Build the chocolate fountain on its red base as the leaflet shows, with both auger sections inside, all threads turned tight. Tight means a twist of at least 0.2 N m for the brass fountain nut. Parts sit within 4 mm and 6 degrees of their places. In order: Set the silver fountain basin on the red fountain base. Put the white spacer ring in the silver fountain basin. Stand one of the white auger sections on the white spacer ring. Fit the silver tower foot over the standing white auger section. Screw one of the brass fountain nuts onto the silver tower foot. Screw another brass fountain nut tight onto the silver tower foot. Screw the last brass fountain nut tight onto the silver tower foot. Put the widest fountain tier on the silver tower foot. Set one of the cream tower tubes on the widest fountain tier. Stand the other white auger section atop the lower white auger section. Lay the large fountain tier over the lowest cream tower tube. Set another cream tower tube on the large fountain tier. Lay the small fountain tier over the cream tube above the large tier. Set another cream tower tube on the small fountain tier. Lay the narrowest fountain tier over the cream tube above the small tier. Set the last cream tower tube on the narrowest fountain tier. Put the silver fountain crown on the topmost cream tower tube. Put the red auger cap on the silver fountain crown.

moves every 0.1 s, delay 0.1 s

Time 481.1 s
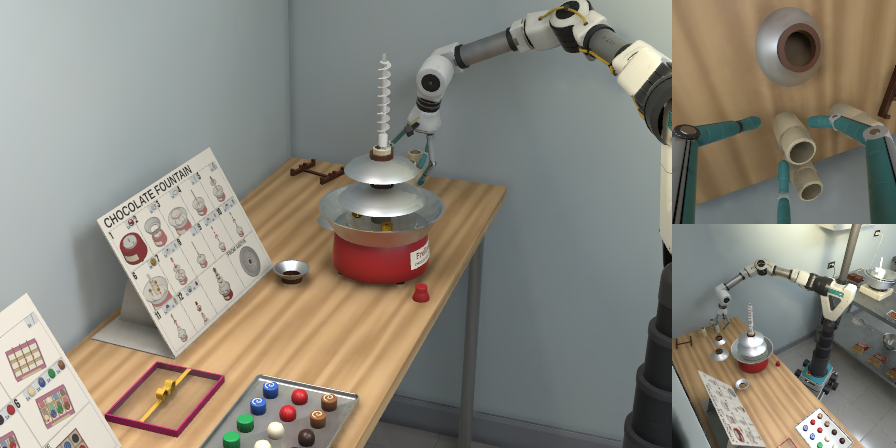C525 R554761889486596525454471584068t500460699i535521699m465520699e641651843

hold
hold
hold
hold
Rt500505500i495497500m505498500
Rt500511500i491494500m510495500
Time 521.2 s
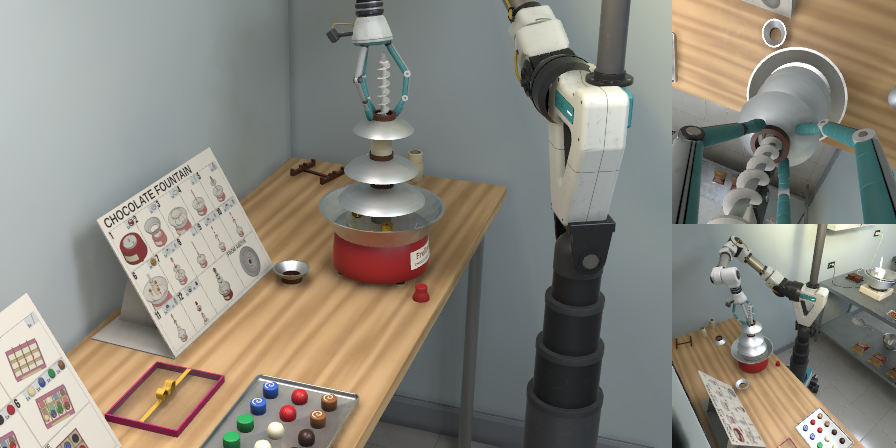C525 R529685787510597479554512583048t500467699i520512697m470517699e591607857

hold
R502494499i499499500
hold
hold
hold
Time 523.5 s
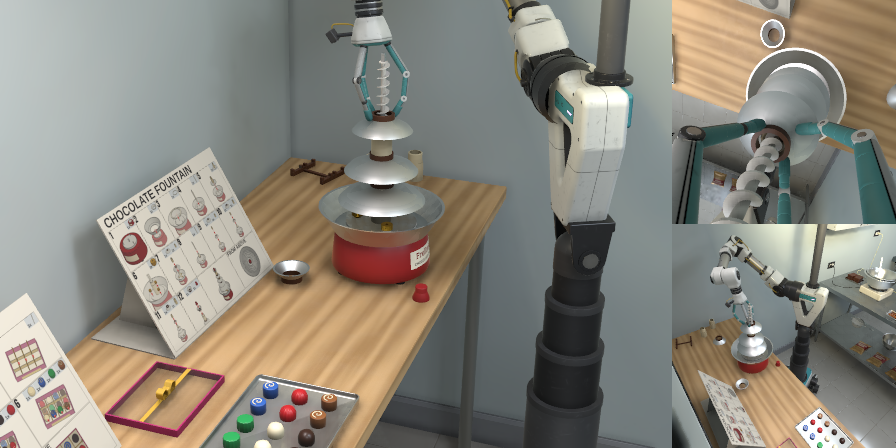C525 R528686787510597480555511583048t500466699i520512698m471517699e590606857

R504498496
R505498497
R504498499
R504499501
R503499502
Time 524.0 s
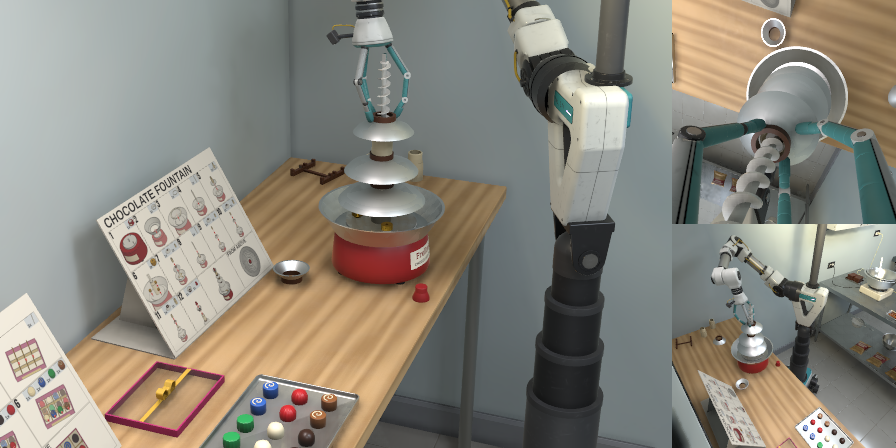C525 R529685786510597480555511583048t500466699i520512698m471517700e591606857

R502499502
R501499502
R500498502
R499498501
R498498500
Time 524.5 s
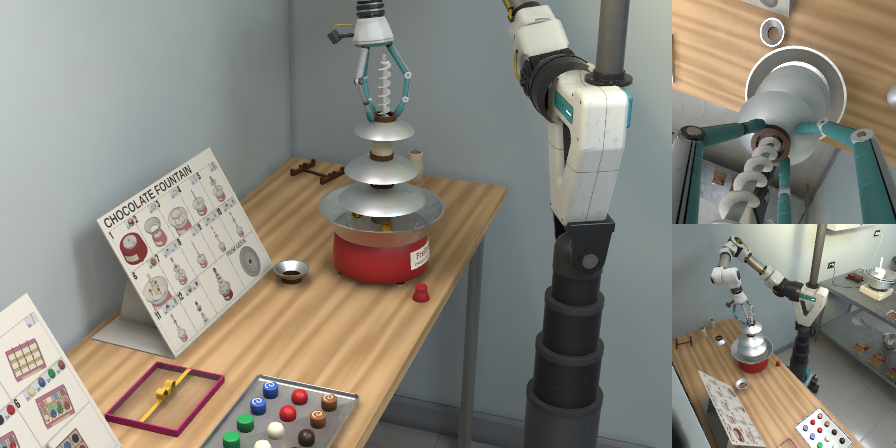C525 R529686787510597480555511583048t500466699i520512698m471517700e591606858

R498499498
R498499497
R499499496
R500498496
R502498496
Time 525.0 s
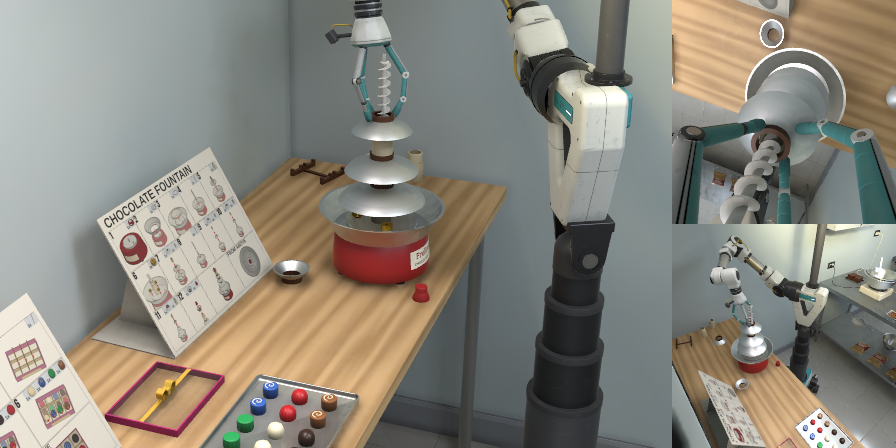C525 R528686787510597480555511583048t500466699i520512698m471517700e590606857

R503498497
R504499499
hold
hold
hold
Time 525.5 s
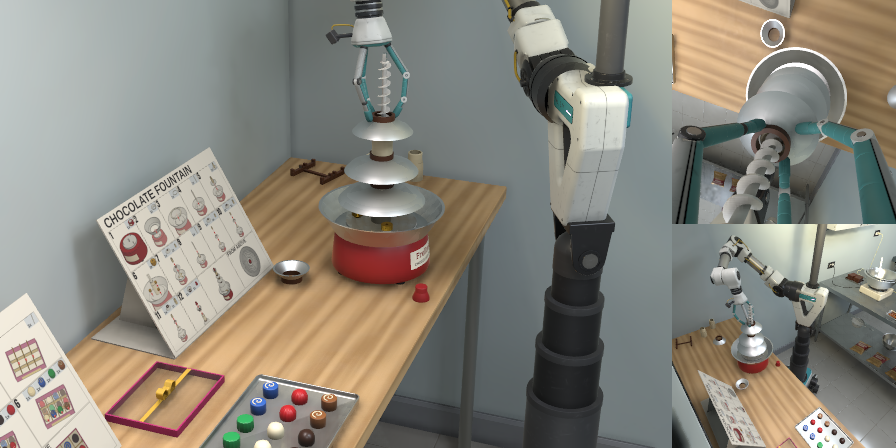C525 R529686787510597480555511583048t500466699i520512698m471517700e591606857

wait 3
R502499499
R502501499
hold
R501502499
hold
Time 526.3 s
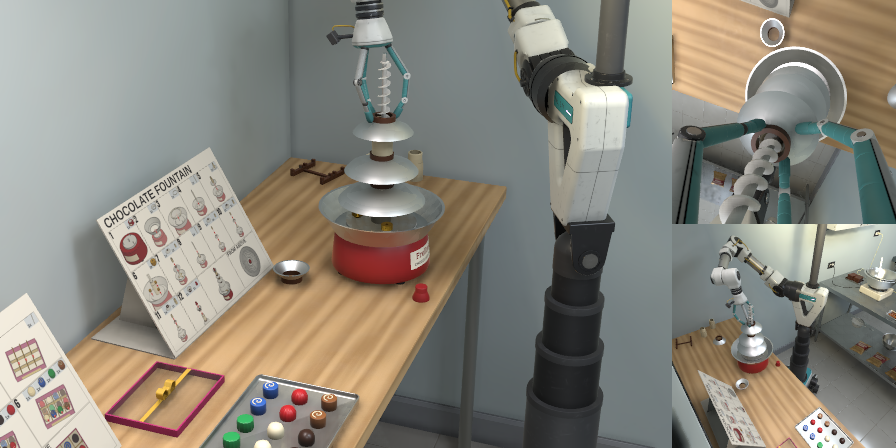C525 R529686787510597480555511583048t500466699i520512698m471517700e591606857

hold
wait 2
R502501499
R502503499
R502507499
R502510499
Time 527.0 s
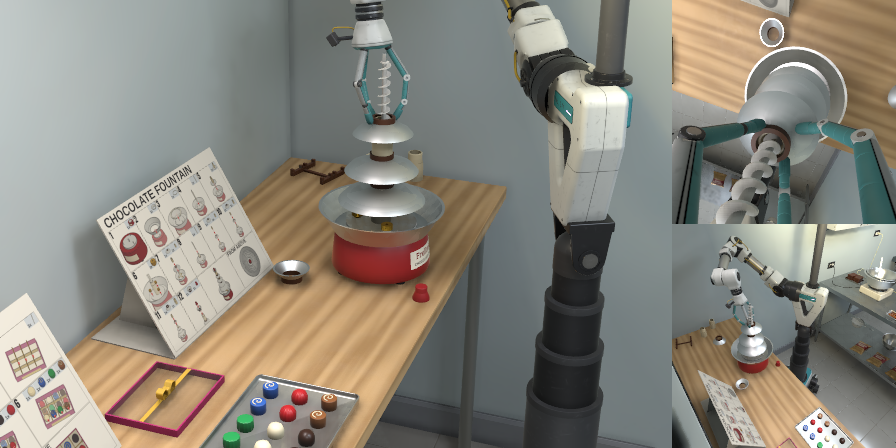C525 R529687787510597480555511583048t500466699i520512698m471517700e590606857

R502510499
R502509498
hold
R501502498
hold
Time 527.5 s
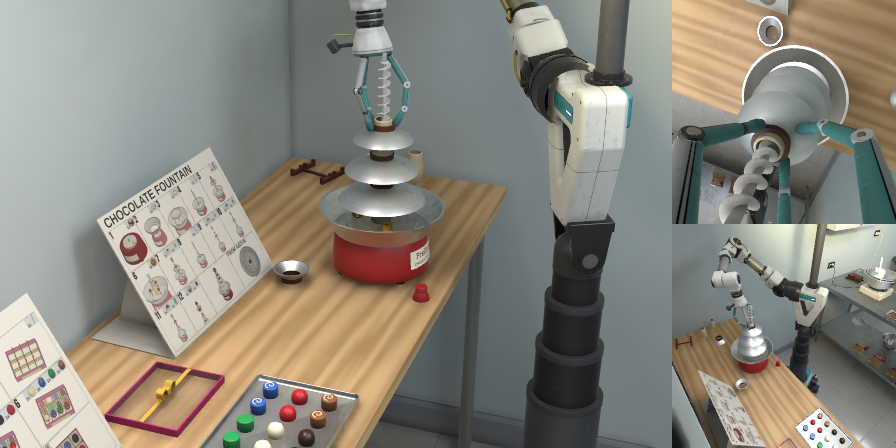C525 R529691787510597480555511583048t500466699i520512698m471517700e590608858

hold
Rt500504500m503495499
Rt500499500m500500501
Ri501501500m499500500
Rt500498500i502501500m499501500
Rt500498500i503502500m498501499
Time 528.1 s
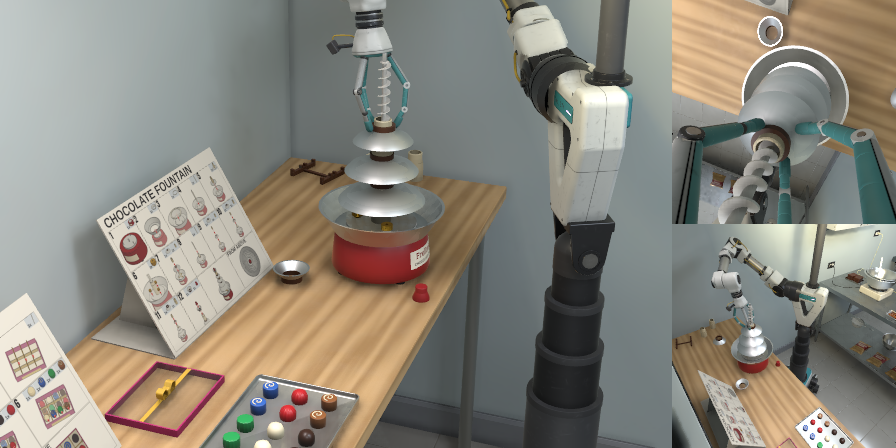C525 R529691787510597480555511583049t500465699i520512698m470518700e590608858

Rt500497500i504502501m497501500
Rt500494500i513507501m494502500
Rt500496500i513507501m496501500
Rt500499500i510506501
Ri503502501
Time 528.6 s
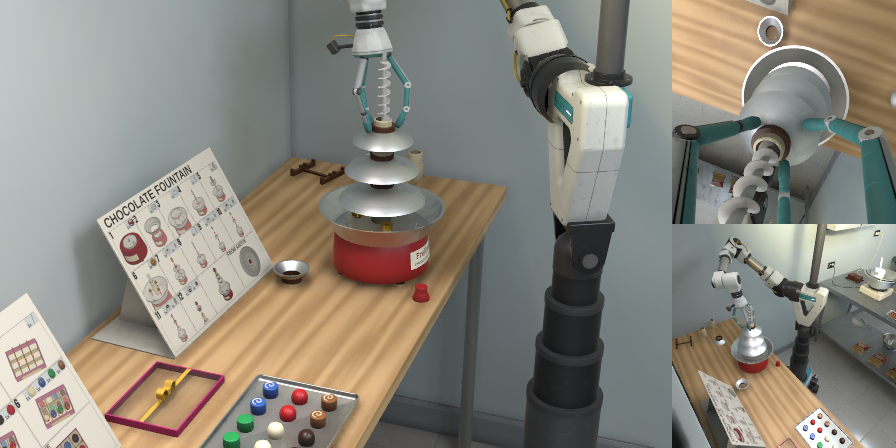C525 R529691787510597480555511583068t500459699i534519699m465520700e589608858

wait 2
R500497501
R499494505
R495488512
R491483520
R485479530
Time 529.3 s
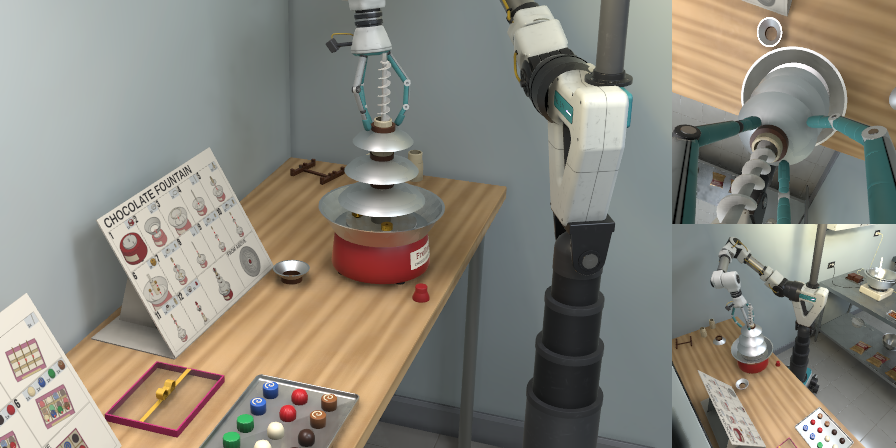C525 R528690789510597480555511583068t500460699i535520700m465520700e590608858

R481477537
R480477542
R480478542
R484482535
R488486526
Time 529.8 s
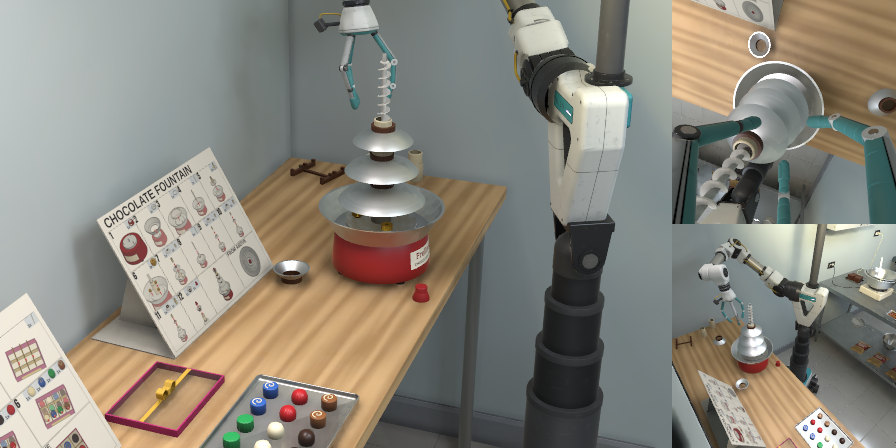C525 R520681804510597480555512583068t500460699i535520700m465520700e592610861

R493491515
hold
hold
hold
hold
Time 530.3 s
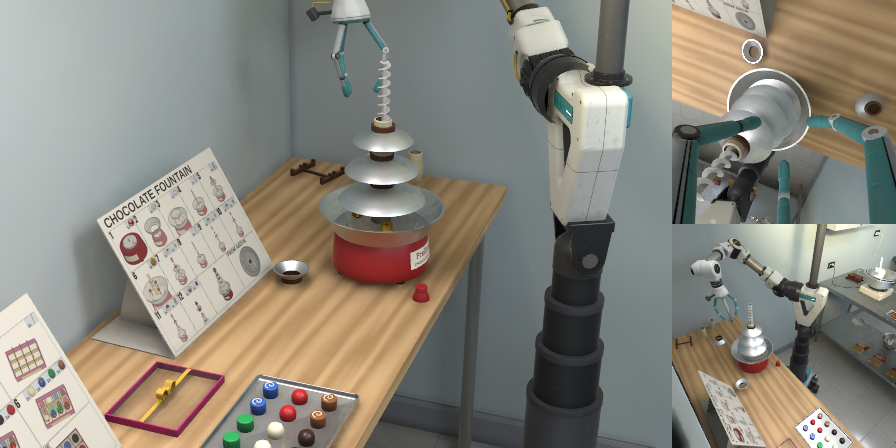C525 R517679809510597480555511583068t500460699i535520700m465520700e592610861

B501500499
B506506491
B517516476
B528527459
B537535447
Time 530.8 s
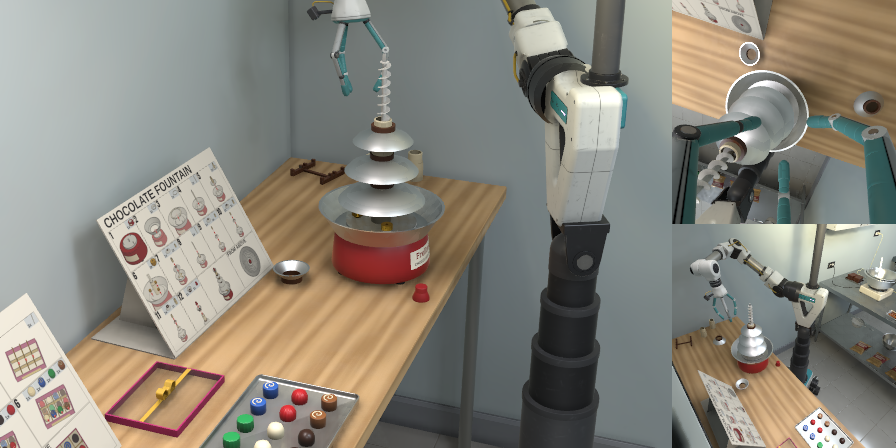C525 R517679812509597479559512580068t500460699i535520700m465520700e593610859

B541539442
B540537444
B533531452
B524521466
B512509483
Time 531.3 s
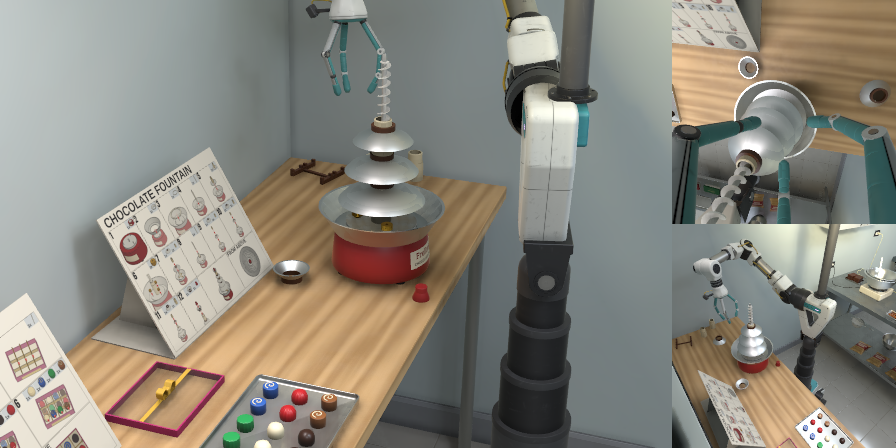C525 R514678809506598479573510568068t500460699i535520700m465520700e599610844

hold
hold
hold
hold
hold
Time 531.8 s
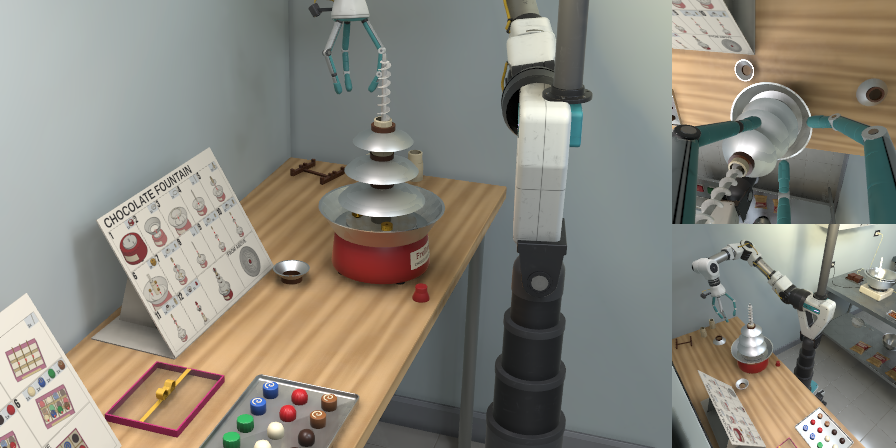C525 R515679813505597478574512566068t500460699i535520700m465520700e600611844

hold
hold
hold
hold
hold
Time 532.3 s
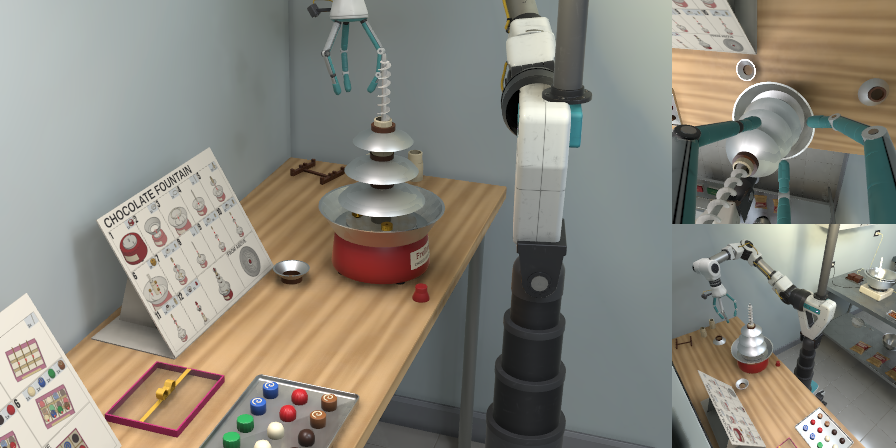C525 R515679811505597478574511567068t500460699i535520700m465520700e599610842

R502503504501500500500i499500500m501500500
R503507511502501500500t500505499i493496499m506496499
R505516523503502499500t500502500i498499500m502499500
R507524534504503498500t500503500i496498500m504498500
R508533546505504498500t500500501i502501500m499501500
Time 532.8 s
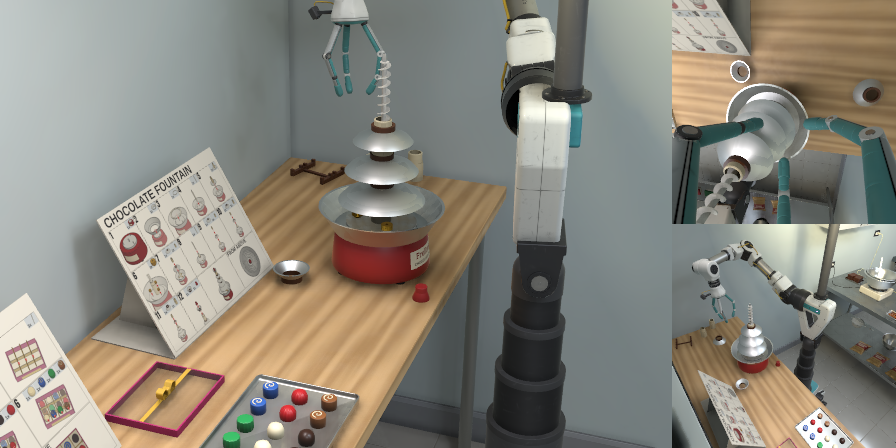C525 R515682816505598480575509566061t500463699i531518699m468518699e600611843

R509539555506504497500
R510543561507505497500t500499500
R511544564507505497500
R512545564508505497500
R512545564508505497500
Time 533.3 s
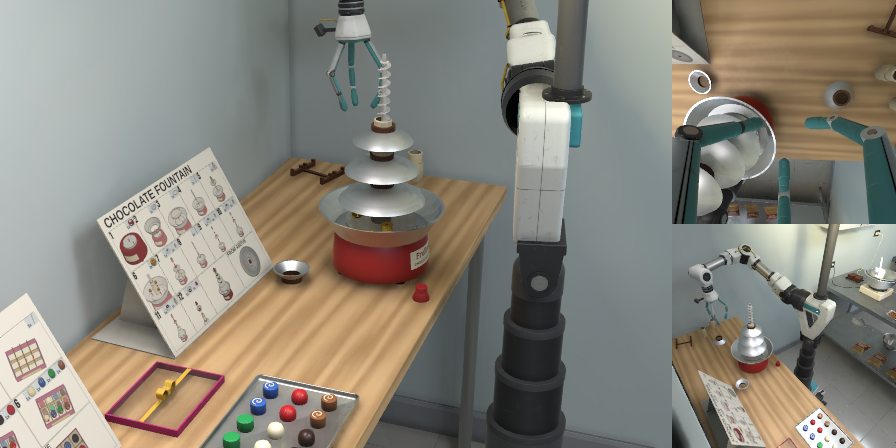C525 R518697838508599487579502562062t500463699i532519699m468519699e602619848

R512546564508505497500
R511546564508505497500
R511546564508505497500
R511545564508505497500
R511545564508505497500
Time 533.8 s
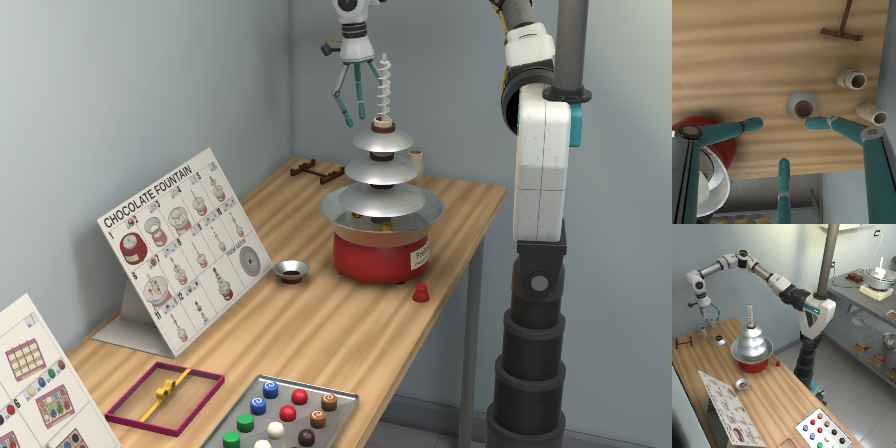C525 R522716864512599495583493556062t500462699i532519699m468519699e602627851

R511545565508505497500
R511545565508505498500
R511545564508505498500
R511541559508504498500
R510536552507504498500
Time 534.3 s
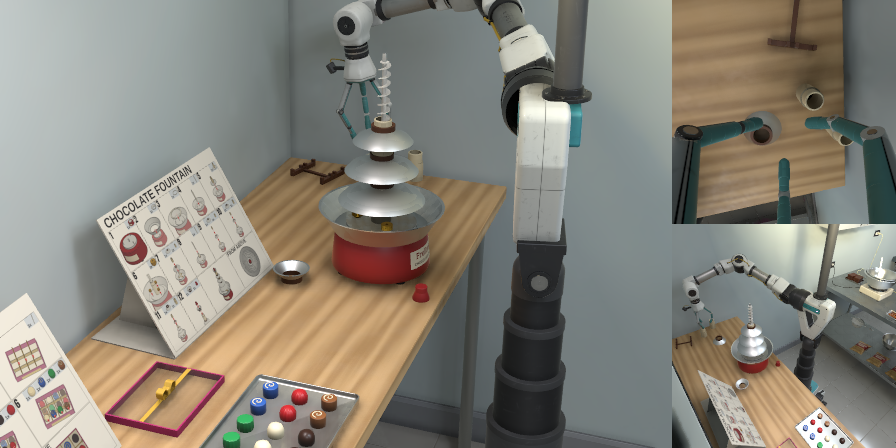C525 R526734890515599503586485549062t500462699i532519699m468519699e595634853

R508528540506503499500
R506520529505502499500
R504511516
hold
hold
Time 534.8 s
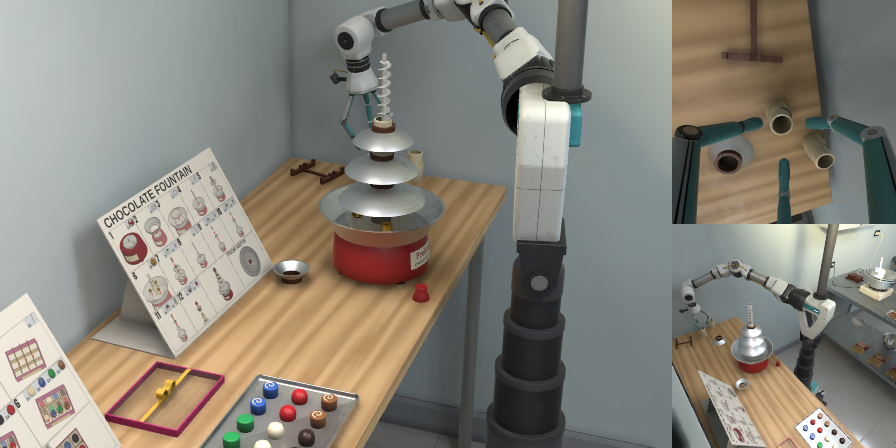C525 R528744904518598508587480545062t500462699i532519699m468519699e588639854

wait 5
R502498497
hold
hold
hold
R502503498
R502508498
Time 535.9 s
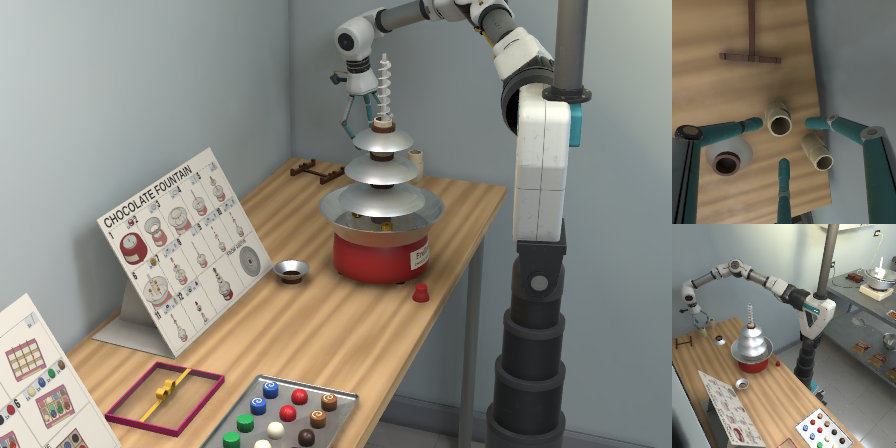C525 R528744905518598509587480545062t500462699i532519699m468519699e588639854

R503518498
R503526498
R503533498
R502535498
R502532498
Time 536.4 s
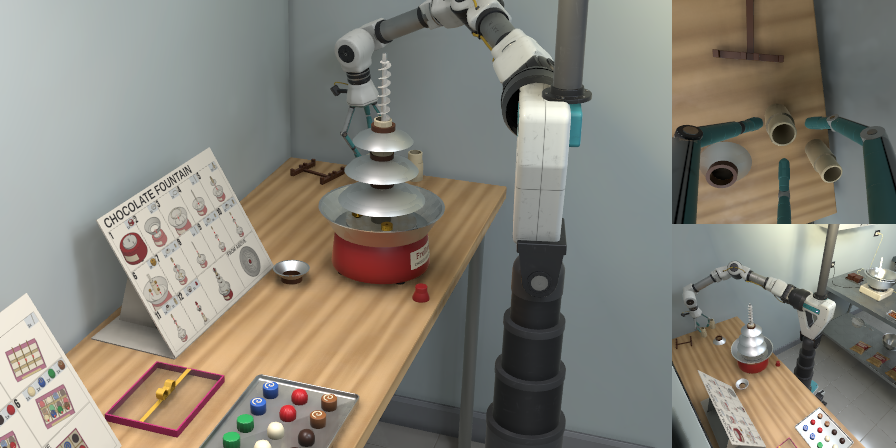C525 R529754905518598509587480545062t500462699i532519699m468519699e586644854

R502527498
R502518498
R501511498
R501505498
hold
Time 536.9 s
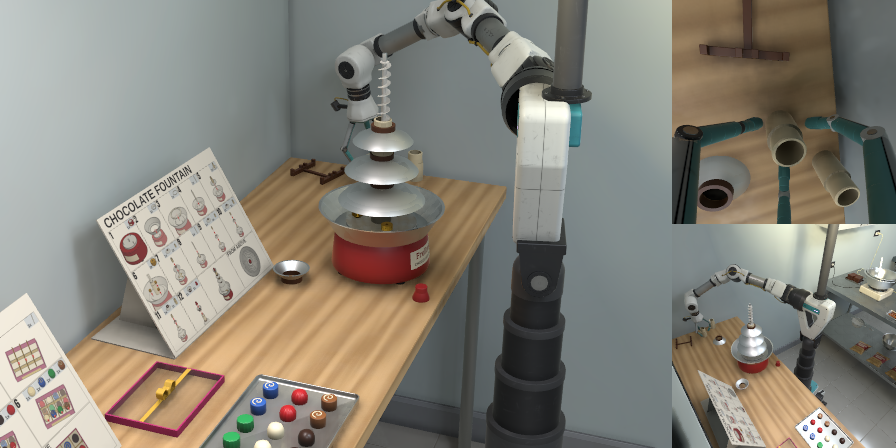C525 R529762905518598509587480545062t500462699i532519699m468519699e583647854

hold
hold
Rt500503500i498499500m502499500
Rt500508500i493496500m507496500
Rt500512500i490494500m510494500
Rt500511500i490494500m510494500
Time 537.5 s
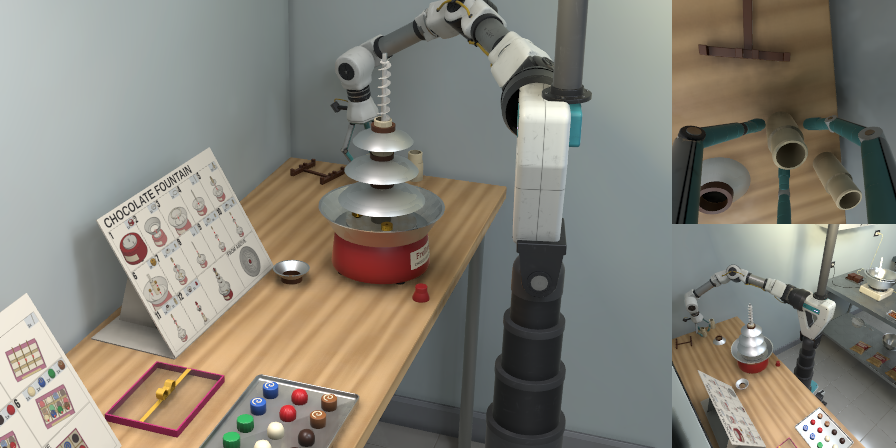C525 R529763905518598509587480545052t500468700i528516699m472517699e583647854

Rt500505499i494496499m506496499
Rt500511496i486492495m514492495
Rt500518494i476486491m523487492
Rt500519494i475486491m524486491
hold
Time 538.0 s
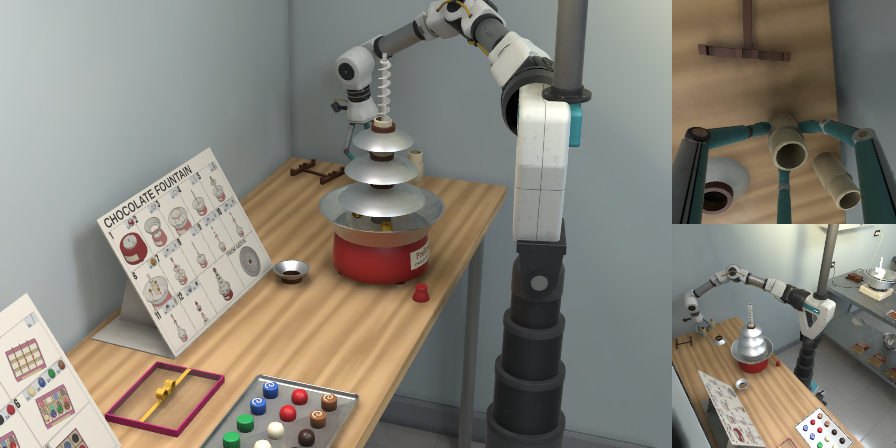C525 R529763905518598509587480545039t500475698i523513699m478513699e583647854

hold
R502494498
R502489498
R502480498
R501472497
R501463492500498500500
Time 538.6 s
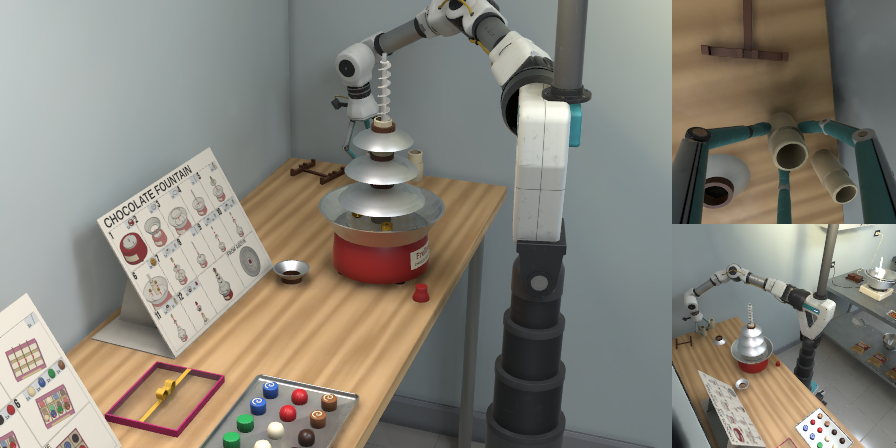C525 R529760905518598509587480545039t500475698i523513699m478513699e584646855

R501456486500495500500
R502450477500490500500e525481500
R503447467500485500500
R503445458500481500500
R503445451500478499500
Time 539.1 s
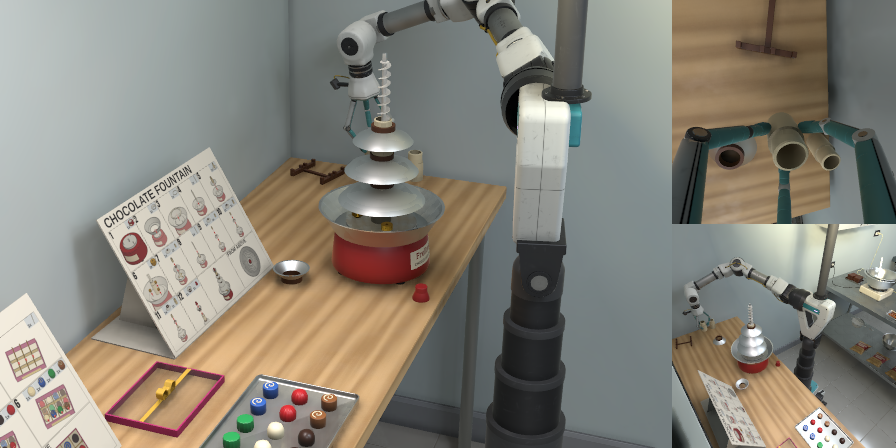C525 R529741896515598512580481557039t500475698i523513699m478513699e596637854

R503444447500476499500
R504444446500474499500
R504444446500474499500
R504444446500474499500
R504445445499475499500
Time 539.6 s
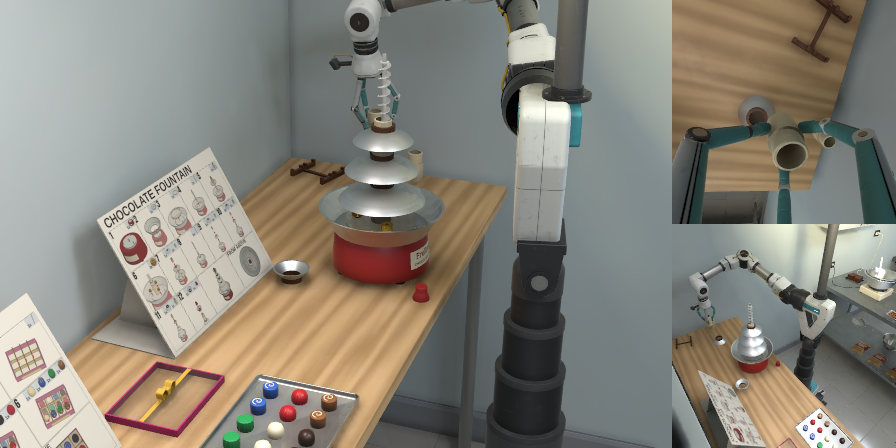C525 R530720877511598517557480580039t500475698i523513699m478513699e608626851

R503444445499474499500
R504445445499474499500
R504444446500474499500
R503445446500475500500
R503444446500475500500
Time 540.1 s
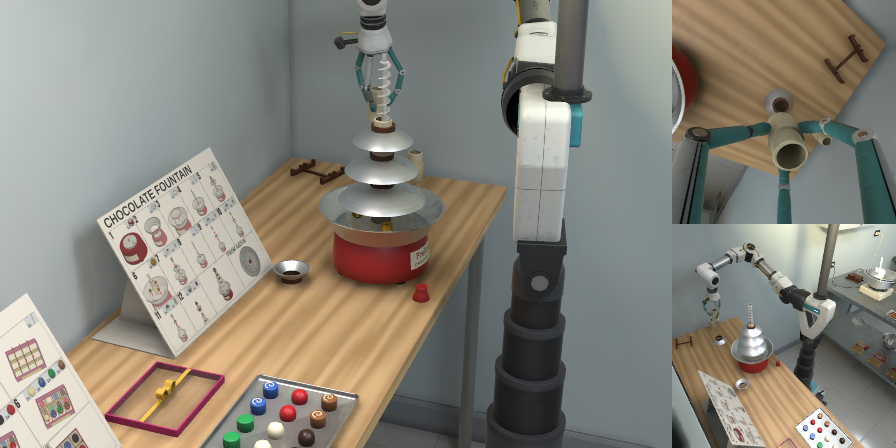C525 R530701858506598519529480593039t500475698i523513699m478513699e614619848

R503445446499475500500
R503444446499474499500
R504445446499474499500
R503444446500474499500
R503445446500474500500
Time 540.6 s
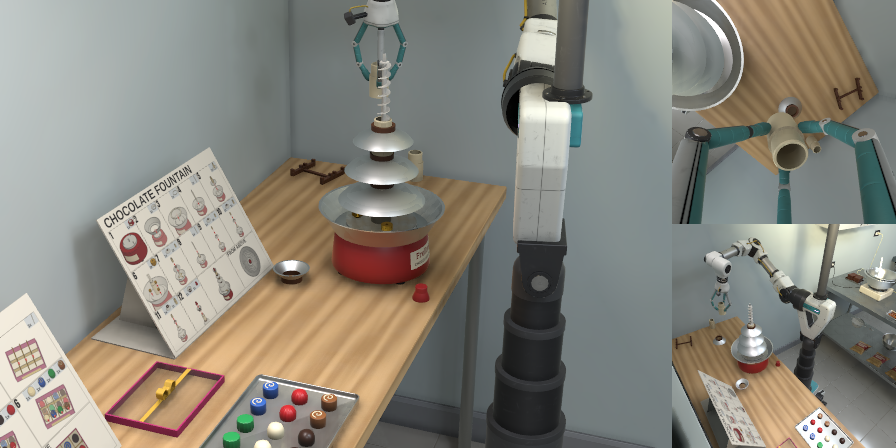C525 R530680838499598520496480598039t500475698i523513699m478513699e618611843

R503445446500474500500
R503445446499474500500
R504445446499474500500t500516495
R503445446499475500500
R503445446500475500500
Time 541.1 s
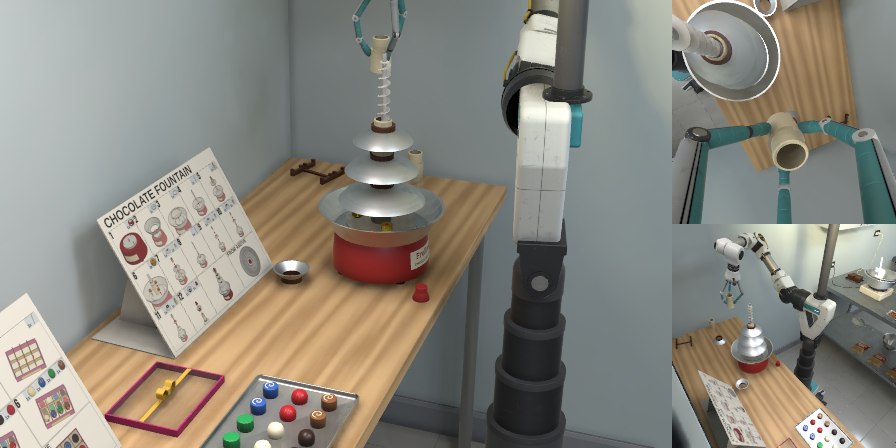C525 R531660818492598518463480591039t500475698i523513699m478513699e619602836

R503445447500474500500
R503447447500474500500
R503453447500474500500
R503462447500474499500
R503475451500476499500t500516496i475486490
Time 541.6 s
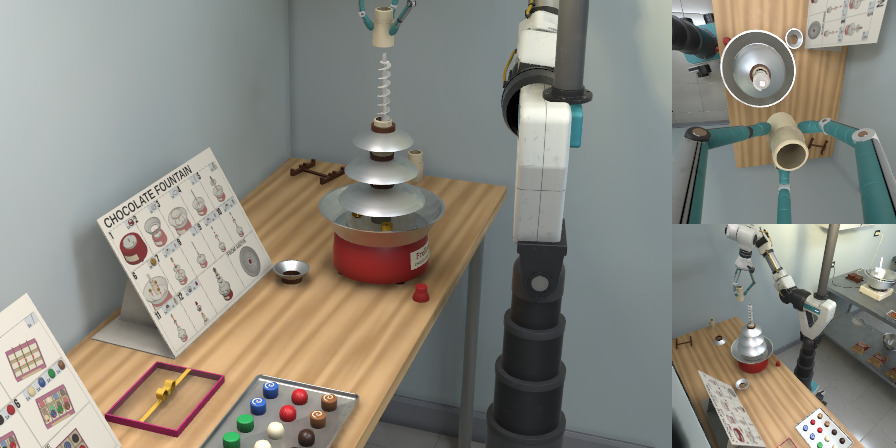C525 R531640798486598515435480573039t500475698i523513699m478513699e617593828

R503487456499479500500
R502496466499484500500
R502502475499488500500
R502502485
hold
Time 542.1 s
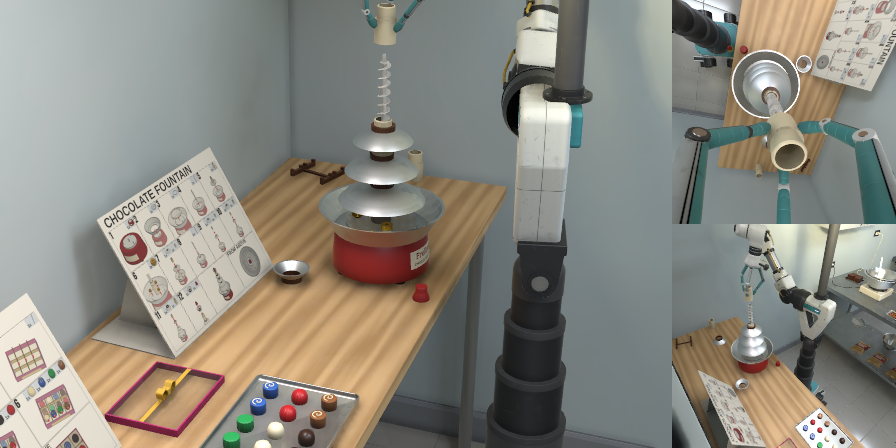C525 R532636784484598511419480555039t500475698i522513698m477513699e614589824

hold
hold
R501499498
hold
hold
R501499498
hold
R500500498
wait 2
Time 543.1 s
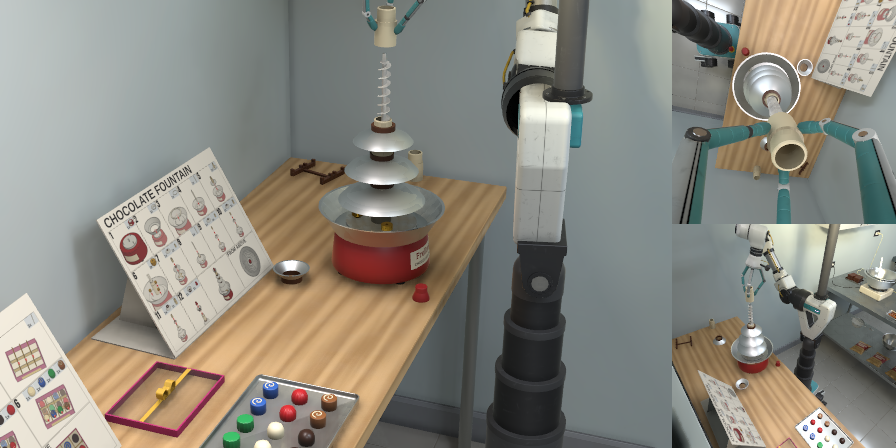C525 R532637782484598510418481554039t500475698i522513698m477513699e613589824

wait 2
R501501499
R501504499500500499500
R501510499i476486492m525487491
R501517499500499498500
R501524499
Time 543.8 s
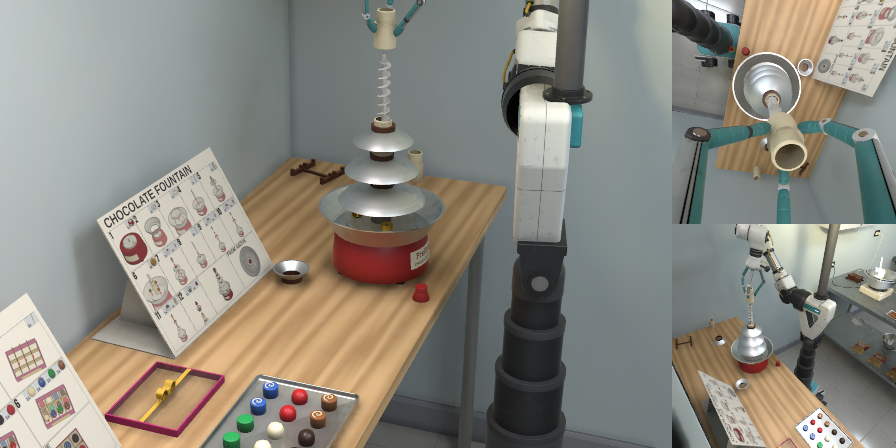C525 R531638782484598510418481554039t500475698i522513698m477513699e613590824

R501529499
R501534499e502510512
R501537499e501511512
R502542498
R502546498
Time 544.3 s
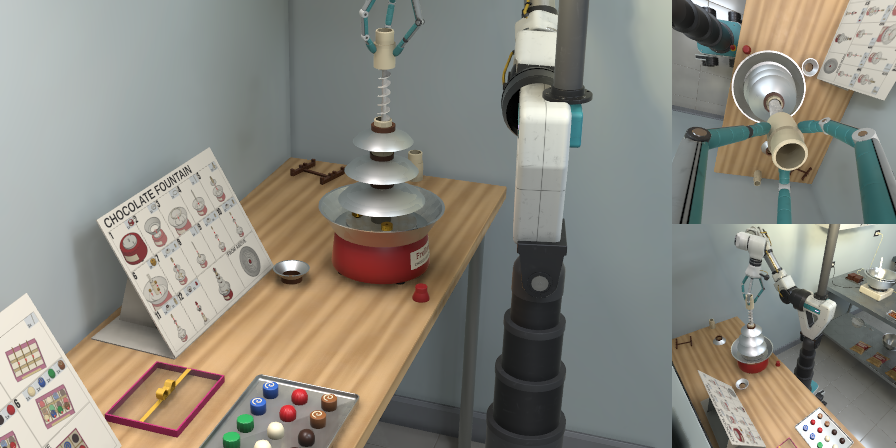C525 R531650783486598511417482553039t500475698i523513699m478513698e612592827

R501549499
R501550499
R501546498
R502540498
R502530498i475487491m523486491
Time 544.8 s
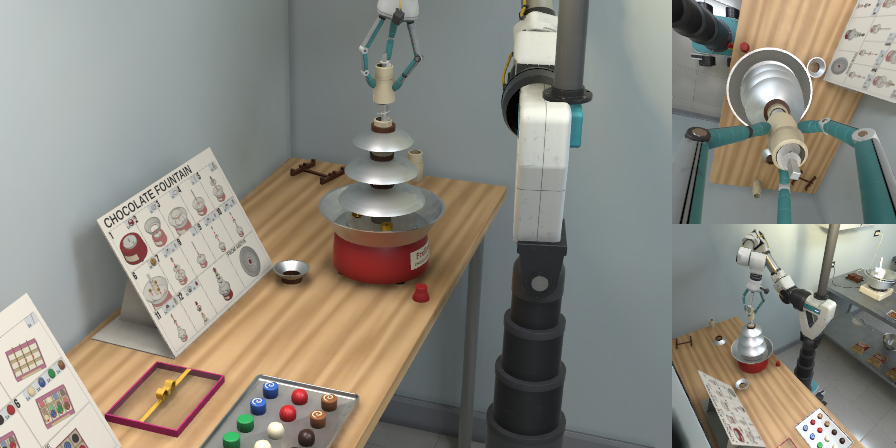C525 R531668783486598511417482553039t500475698i523513699m478513698e610596832

R501522498
R501516498
R501512498
R501508498
R501505498
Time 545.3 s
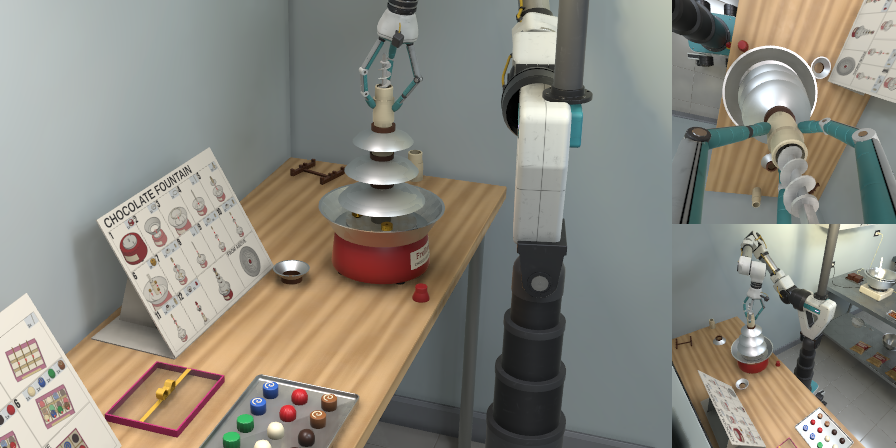C525 R532678783486598510417482553039t500475698i523513699m478513698e608598834

hold
R501501499
hold
hold
hold
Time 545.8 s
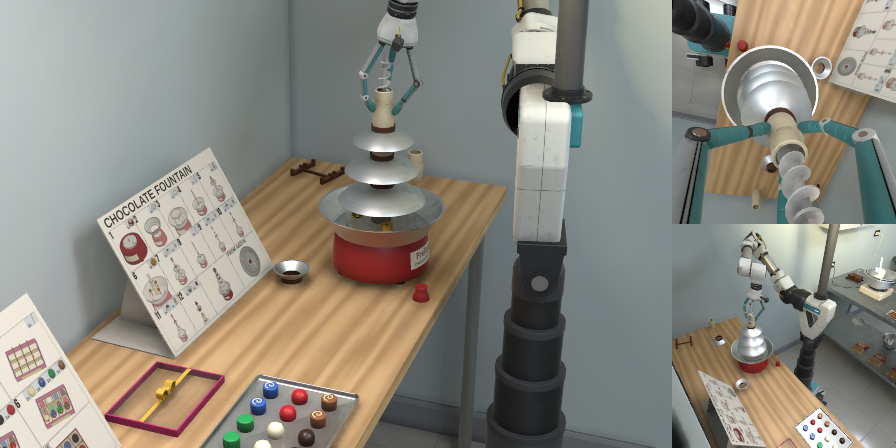C525 R532680783486598510417482553039t500475698i523513699m478513698e608599834

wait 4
Rt500508498i487493496m512493496
Rt500501500i500500501m500500501
Rt500499500i501500500m499500500
Rt500499500i501501500m499501500
R501500499t500498500i501501500m499501500
Rt500498500i502501500m498501500
Rt500492500i506503500m494503500
Rm494503500
Rt500495500
